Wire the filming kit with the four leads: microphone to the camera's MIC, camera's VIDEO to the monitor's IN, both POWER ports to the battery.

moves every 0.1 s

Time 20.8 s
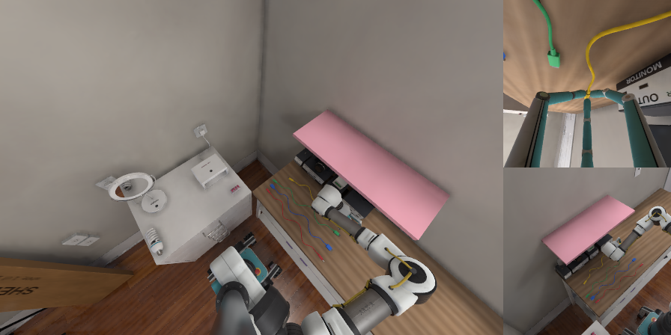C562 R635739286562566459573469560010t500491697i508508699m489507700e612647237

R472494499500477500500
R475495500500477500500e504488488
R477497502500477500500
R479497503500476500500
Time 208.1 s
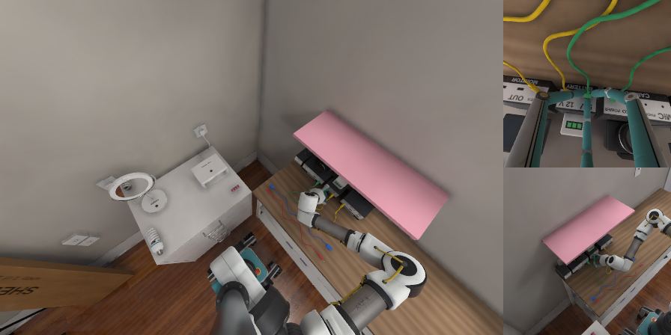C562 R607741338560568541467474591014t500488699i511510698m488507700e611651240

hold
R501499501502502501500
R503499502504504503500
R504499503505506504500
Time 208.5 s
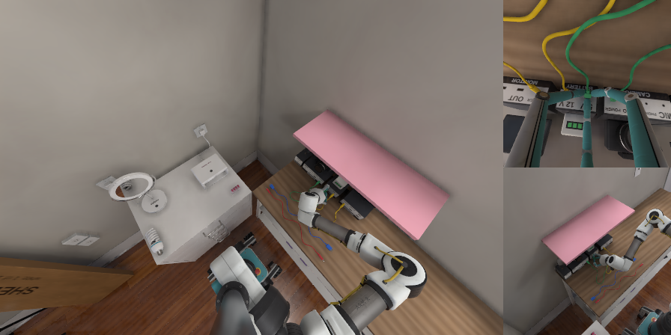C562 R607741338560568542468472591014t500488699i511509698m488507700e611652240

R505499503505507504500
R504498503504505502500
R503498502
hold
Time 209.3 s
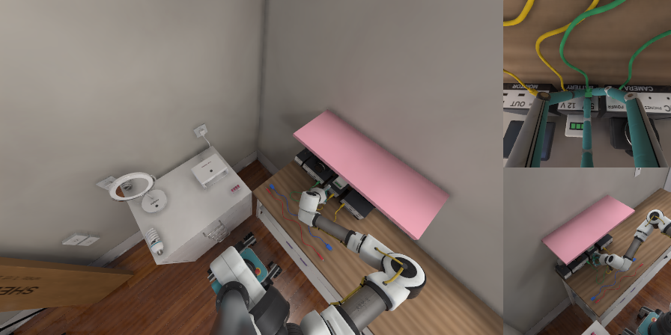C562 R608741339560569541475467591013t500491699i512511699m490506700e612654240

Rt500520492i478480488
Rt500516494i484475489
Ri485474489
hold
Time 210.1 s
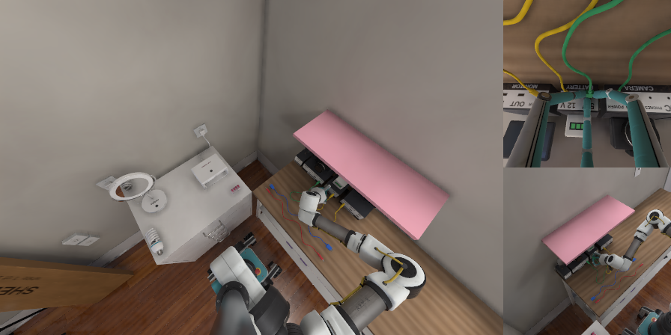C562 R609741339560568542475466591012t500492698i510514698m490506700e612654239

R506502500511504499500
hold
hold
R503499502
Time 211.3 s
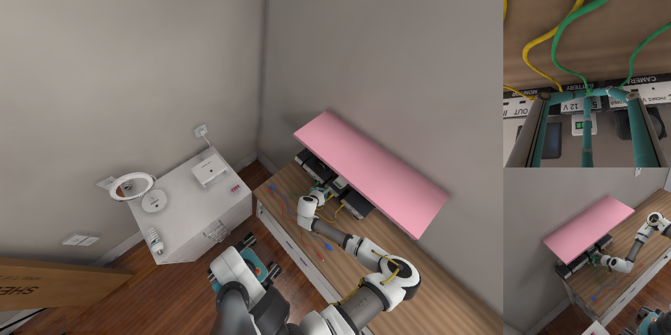C562 R610741339564560548480453586013t500491699i514510698m490506700e613659238

hold
hold
hold
R501499502498497494500
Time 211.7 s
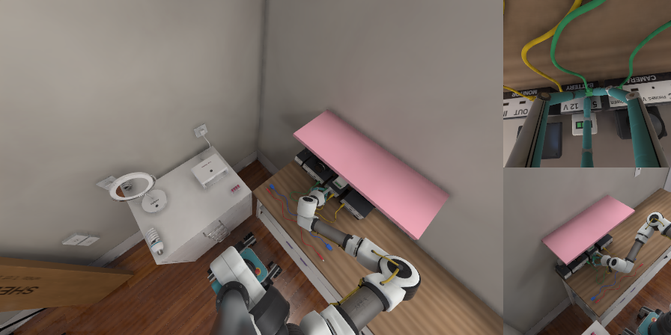C562 R610741339564560548480453586013t500491699i514510698m490506700e613660238

R499499501496494490500e498503504
R498499501496494490500
hold
hold
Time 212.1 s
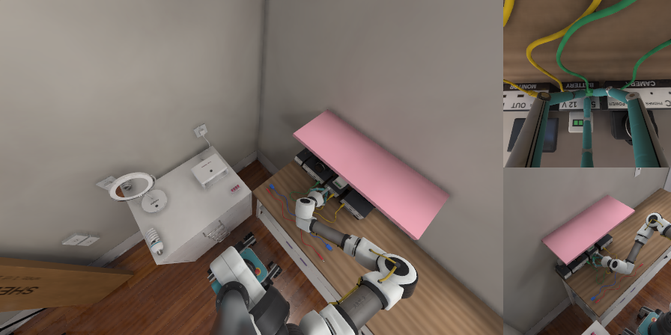C562 R609741339566556549472458586012t500491699i513511698m490506700e612660239

hold
hold
Rt500485500i504502500m493504500
Rt500487499i505503500
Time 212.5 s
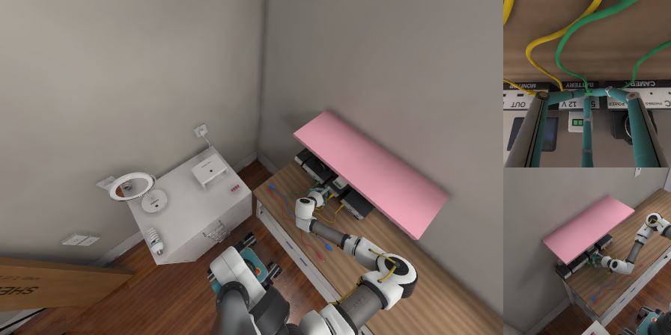C562 R609741339567556549471458586015t500489699i513510698m489507700e611660239

Rt500488498i507505500
Rt500495500i504503501
R499499500t500501501i500498501
Rt500503502
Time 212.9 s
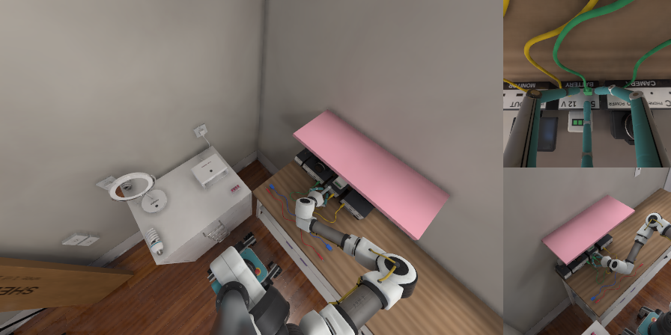C562 R609741339567555550471458586032t500477698i519514698m483510700e611660239

Ri498497501
Ri499498501
hold
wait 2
R494500496499498499500
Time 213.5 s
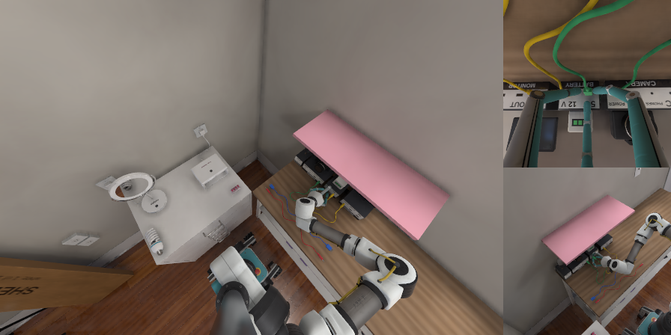C562 R609741339567555550471458586027t500480699i517510700m483510700e611660239

R490501493498497499500
R487502490497496498500e503506494
R488503491497496498500e503510493
R491502494
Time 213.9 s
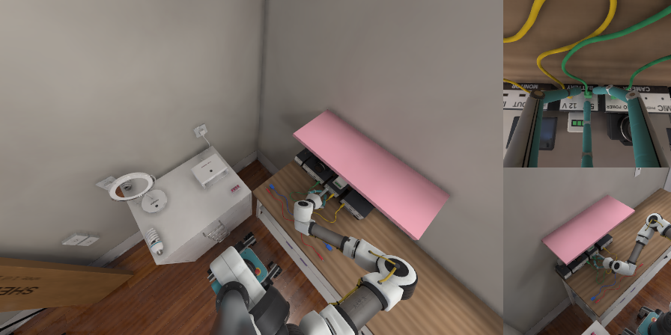C562 R606742336566556551467461586027t500480699i517510700m483510700e612661238

hold
hold
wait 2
Rt500508499i491495497m505497500
Rt500509498
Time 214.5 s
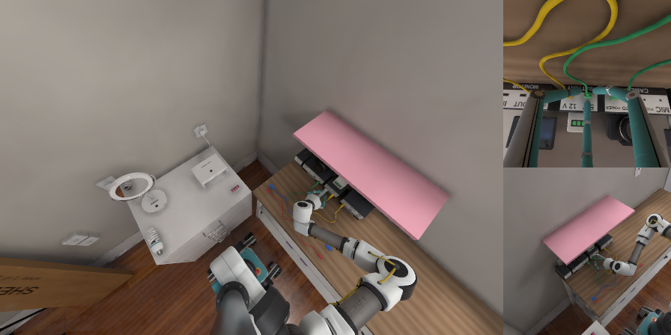C562 R605742336566556551466462586024t500482699i516509699m484509700e612663237

Rt500508498i491495497
Rt500508498i491495496
Rt500507499i491495496
Rt500507499i491495496
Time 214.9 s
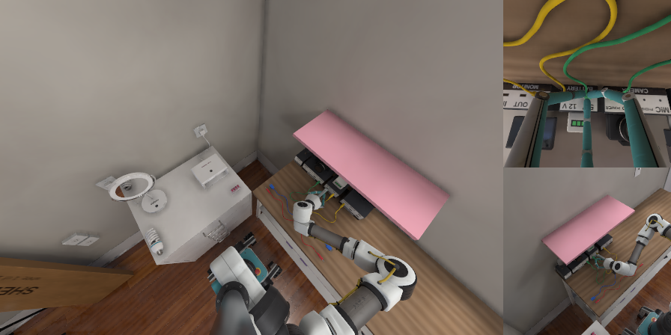C562 R605742336566556551466462586007t500491697i505504695m488507700e612663237

Rt500507499i492493496
Rt500507498i493492496
hold
hold
Rt500501502i502500499
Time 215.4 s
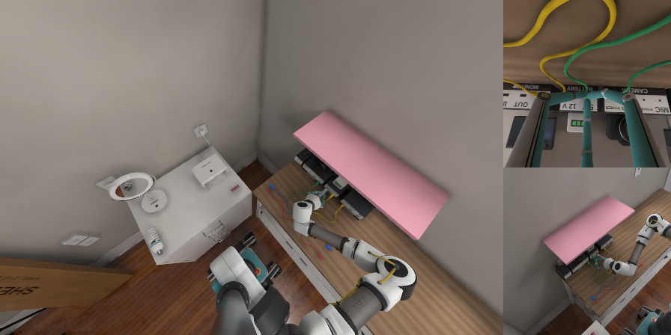C562 R605742336566556551466462586006t500493698i504505695m488507700e612663237

Rt500500502i504501499
Rt500499502i504501499
Rt500496502i505502500
Rt500497500i502502501
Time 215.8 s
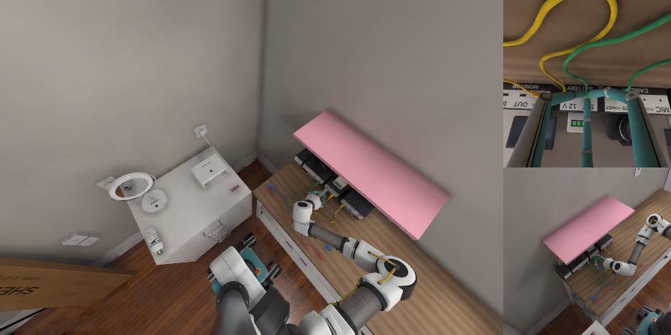C562 R605742336566556551466462586011t500490701i510506694m488507700e612663237

Ri498499502
hold
hold
Ri501500502
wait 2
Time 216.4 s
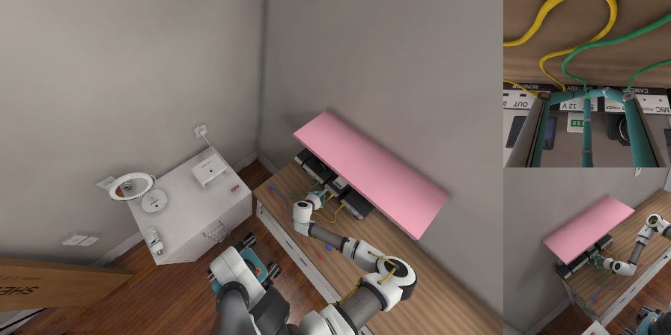C562 R605742336566556551466462586011t500489700i509506698m488507700e612663237

R499501501
R499502502
R500502502
R500501502
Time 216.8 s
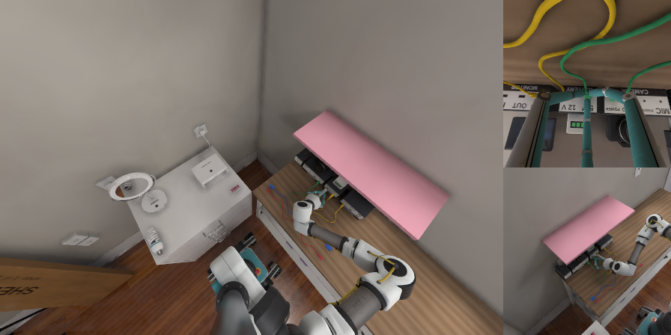C562 R606743336566556551466462586011t500489700i509506698m488507700e612663238

hold
R500499501
Ri499501501
Ri498502501
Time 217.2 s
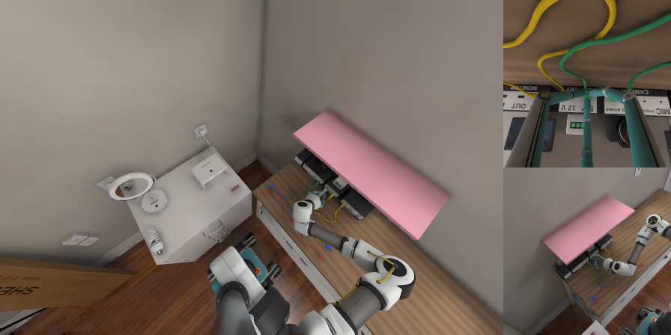C562 R606743336566556551466462586011t500489700i510506698m488507700e612663238

Rt500500499
Ri497502499
R499499500
R498500500i497501498
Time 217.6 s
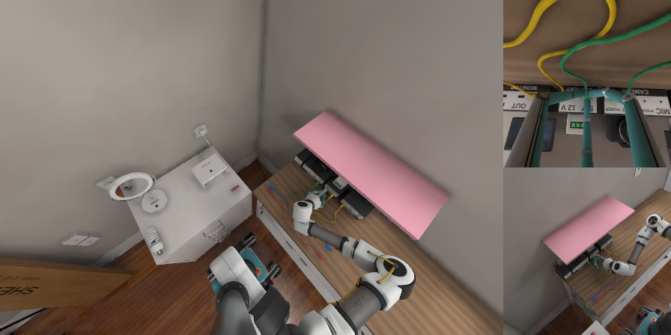C562 R606743336566556551466462586011t500489699i509506698m488507700e612663238

R498501500t500500501
R498502500i499500499
Ri501499500
Ri503499501
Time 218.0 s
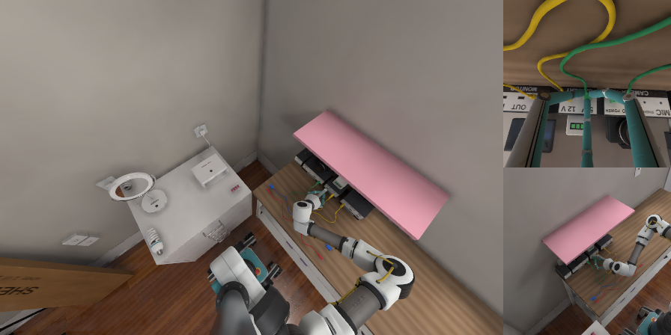C562 R605744336566556551466462586011t500489700i508506697m488507700e612664238

Ri504498502
Ri502499502
Ri499500500
R499500500
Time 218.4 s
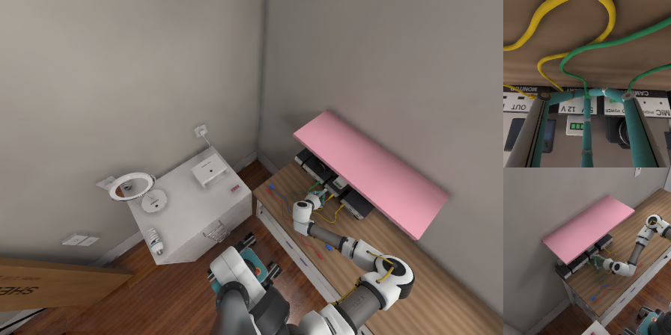C562 R605744336566556551466462586011t500489700i510505698m488507700e612664238

R499501501
hold
Ri500501500
hold
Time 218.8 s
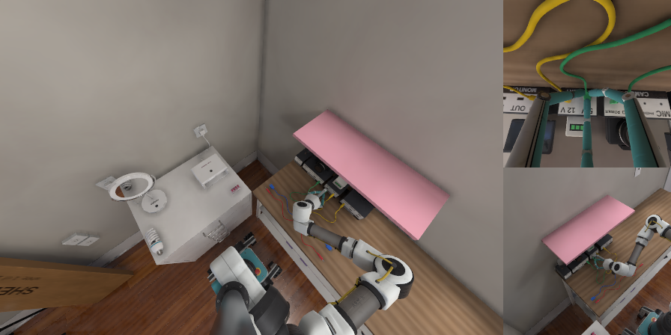C562 R606744336566556551466462586011t500489700i509506698m488507700e612664238

R499499500
hold
Rt500495500i506503502m495503500
hold
Rt500495500i505502501
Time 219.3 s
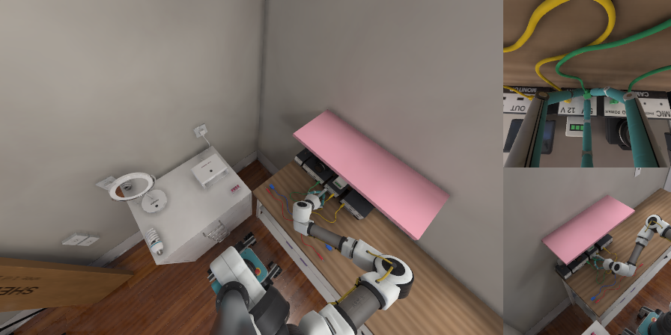C562 R606744336566556551466462586020t500485700i514508700m485509700e612664238

hold
hold
Rt500499500
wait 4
R504496500496497504500
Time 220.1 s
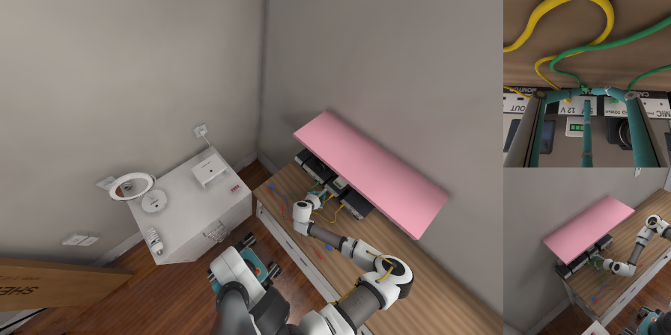C562 R606744336566556551466462586024t500482700i515509700m483510700e612664238

R509495499492495508500
R511497499491494509500
R508504499492495507500
R504508500
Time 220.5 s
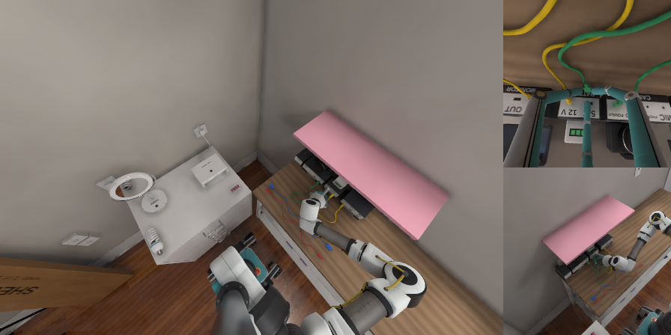C562 R608745336558565549464466587024t500482700i515509700m483510700e614660233

R501509500
R500506500
hold
hold
hold
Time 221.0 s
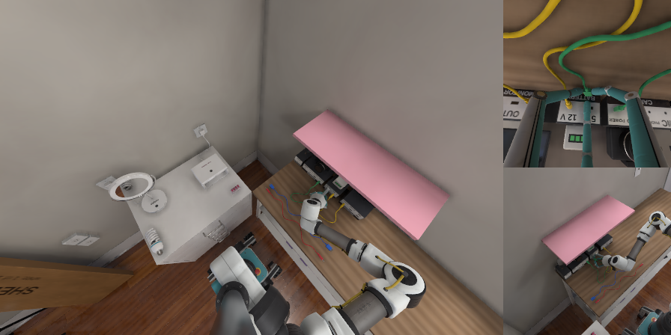C562 R609747336557567548464468587023t500483700i514509699m483510700e614660233

Ri502500501
R499501500
Ri504500501
hold
Ri506500502
Rt500499500
Rt500498500i507500502
Rt500499500i508501502
R499501500501500501500i509501502
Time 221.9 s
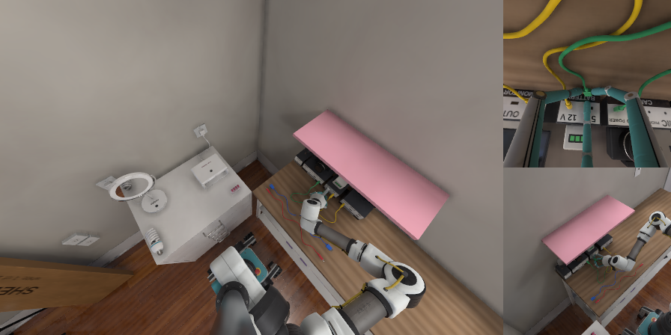C562 R609747336557567549463467587023t500482699i514509699m483510700e614660233

R500502500503500503500i510501502e503501493
R500502500504500504500i511501502
hold
Ri511502502
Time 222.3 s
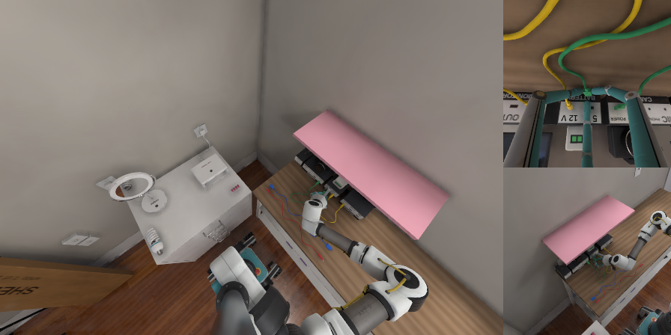C562 R609747336555567551465463586024t500483699i515508699m483510700e615660231

R499502500
Ri511503503
Rt500498501i510503503
Rt500510501i496496503m505497500
Rt500516497i482489493
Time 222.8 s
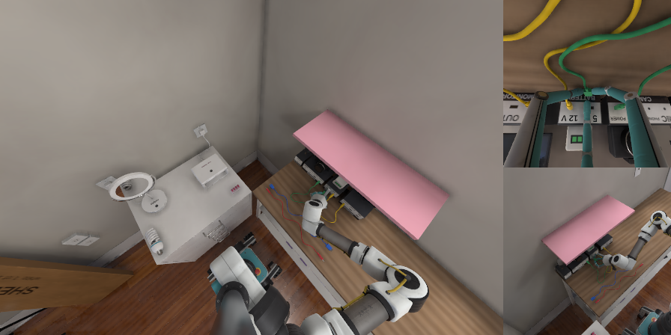C562 R609747336554567551465463586018t500487701i514509701m486508700e616660231

Rt500514496
Rt500509496i487487492
Rt500507497i490484493
Ri491484494
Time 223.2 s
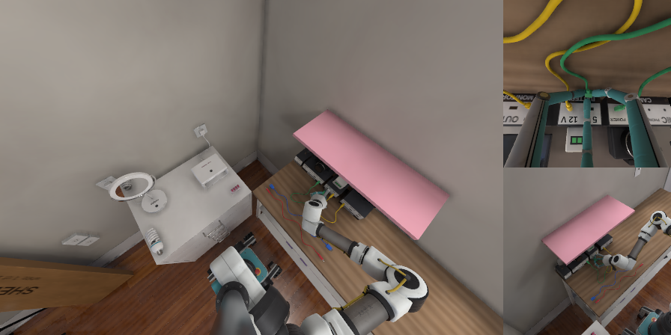C562 R609748336554567551465463586014t500489699i511511699m488507700e615661231

Rt500508497
Ri490486495
hold
hold
R496497499500501500500
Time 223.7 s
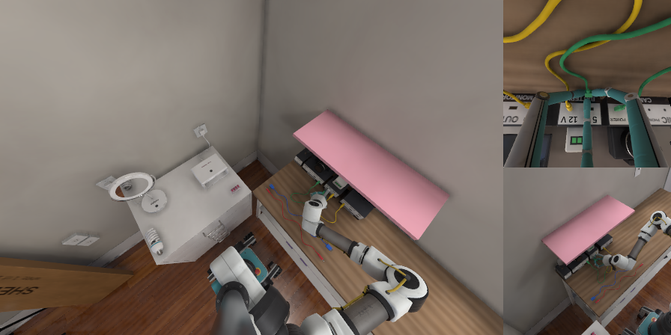C562 R609748336554567551465463586015t500489699i512510699m488507700e615661231

R492494497500502500500
R488488497499504499500
R488482499498505498500
R490481501498506498500
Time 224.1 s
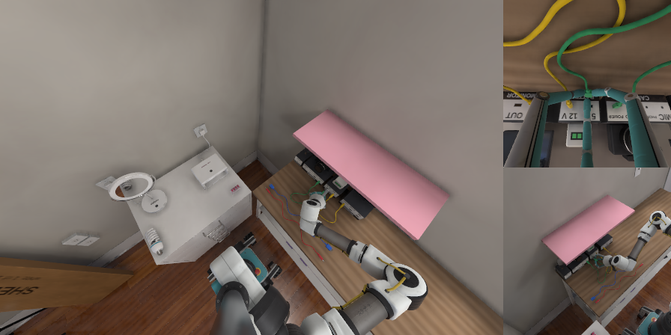C562 R606745335556567549467464587015t500488699i512510699m488507700e614660233

R493483503498505498500
R496488502
hold
hold
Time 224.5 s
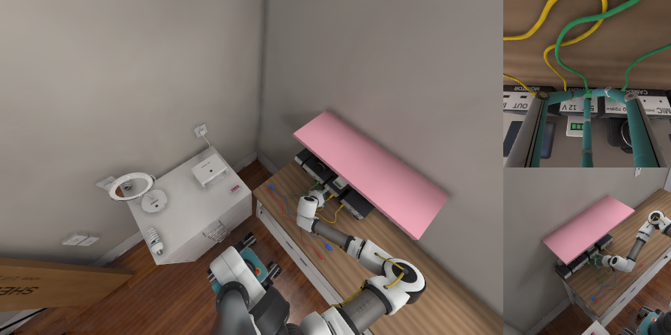C562 R605741335559567545471466589015t500488699i512510699m488507700e613658236

hold
hold
R501498503498503500500
R502496506496505501500
R502496507496505501500
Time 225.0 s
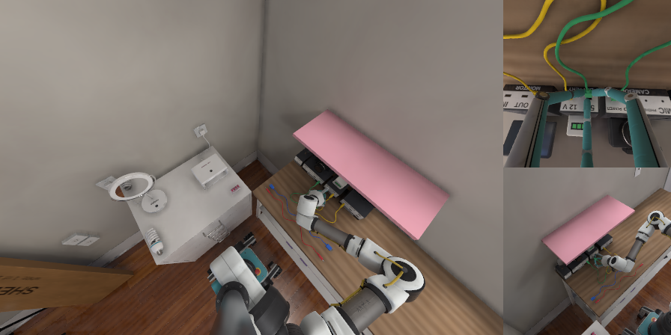C562 R606741336560568542473467591015t500488699i512510699m488507700e612657237

R502497506497503501500
Re498496504
R501498501499501500500
hold
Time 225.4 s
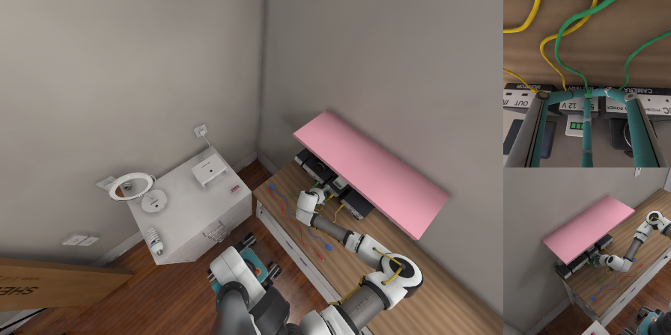C562 R606740337561569539476469592015t500488699i512510699m488507700e611656239

hold
R499499500
hold
R499499501
hold
R500499502
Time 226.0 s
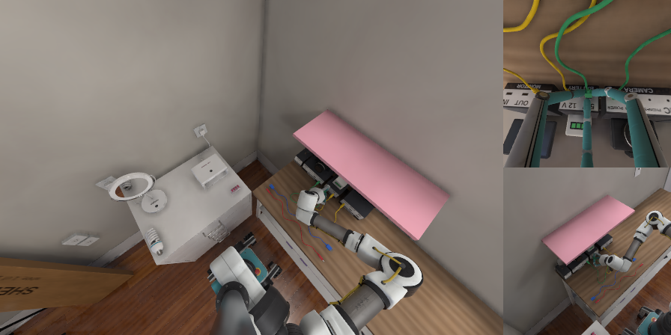C562 R607740337561569538476470592015t500488699i512510699m488507700e611655240

R501499502
R501499502
hold
hold
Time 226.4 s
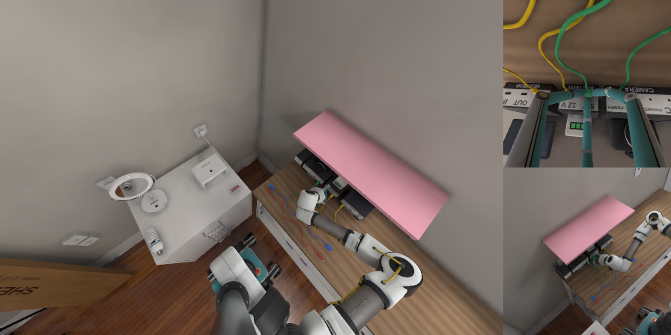C562 R607740338561569538476470592015t500488699i512510699m488507700e611656240

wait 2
R501499501501501501500
R502499501503503502500
R503499502504504502500
R503499502504504502500
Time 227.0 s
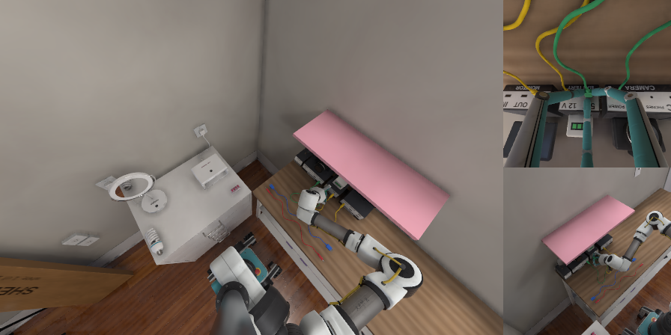C562 R608740338560570539479467592015t500488699i513509699m488507700e611656239

R502499502503503501500
hold
hold
hold
Rt500514498i487492498m502498500
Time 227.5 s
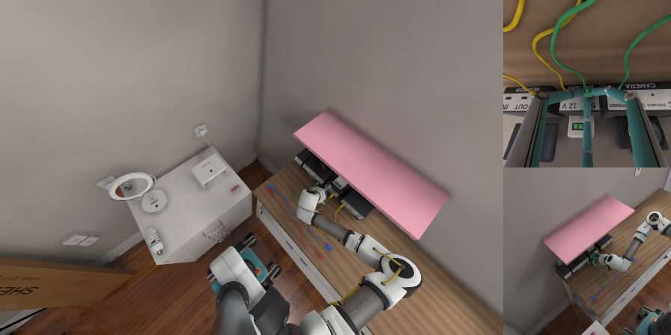C562 R608740338561570539481465592016t500487699i513508699m488507700e612657239

R501499501t500525491i477487490
Ri476486489m502499500
Rt500520491i476482487
R502499502500501500500t500515494i478477488
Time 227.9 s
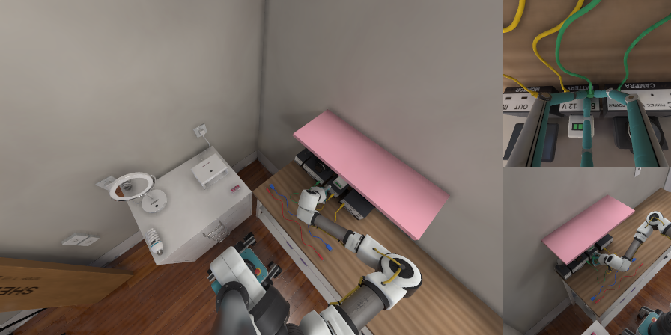C562 R608740338560570539481465592011t500494697i511515699m490505700e612657239

Ri480475488
hold
hold
hold
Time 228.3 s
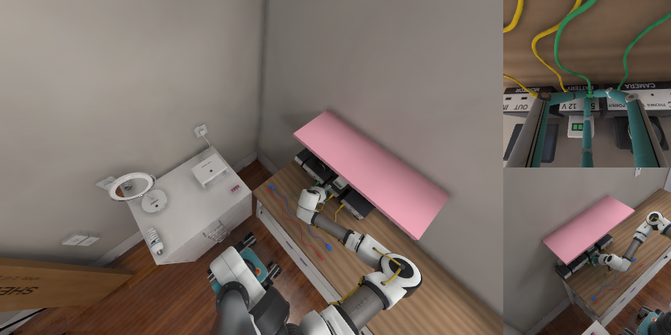C562 R608740338560570538482465592012t500493698i512513699m490506700e612657239

hold
R504500500504503499500
R506501499508505498500
R506501499508505498500
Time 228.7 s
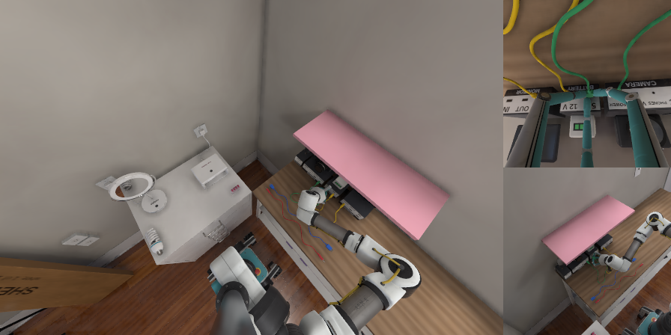C562 R609740338562568540484461591012t500492698i513512699m490506700e612659239

hold
hold
hold
hold
R505499502503503498500
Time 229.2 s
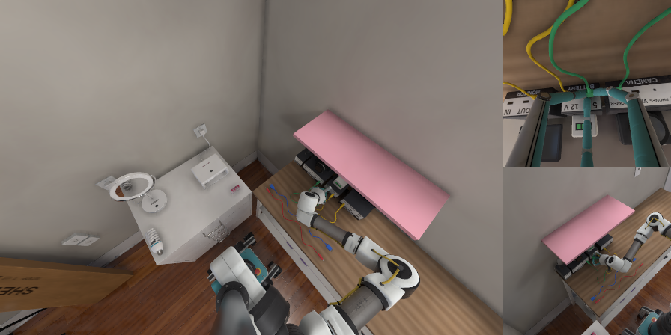C562 R609741338563566541485458590012t500492698i514511699m490506700e612660238

R506499502505504498500
R506499503505504498500
R505499503
hold
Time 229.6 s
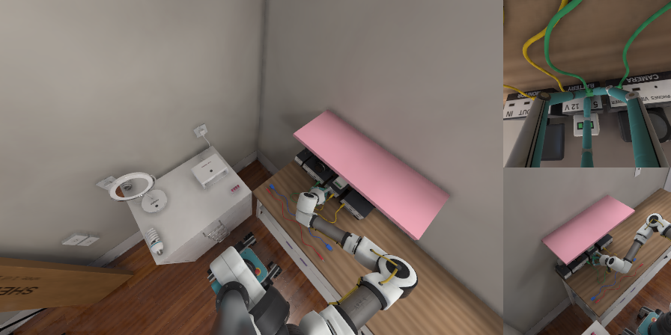C562 R610740338564564542487455588013t500491698i515510699m490506700e612662238

hold
R505499502
hold
R503499502500499496500
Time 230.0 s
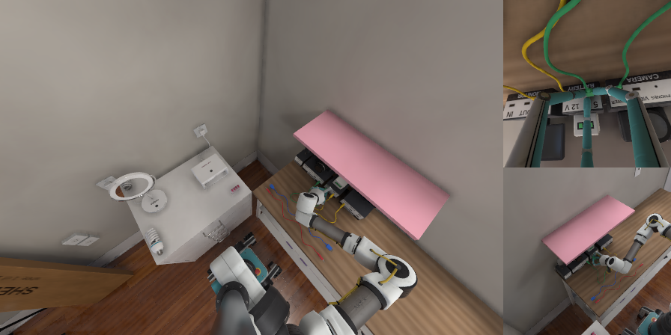C562 R610741338565564542488454588013t500491698i515509699m490506700e612662238

R499499501499496491500
R498499500499495489500
R498499500499496491500e497498506
hold
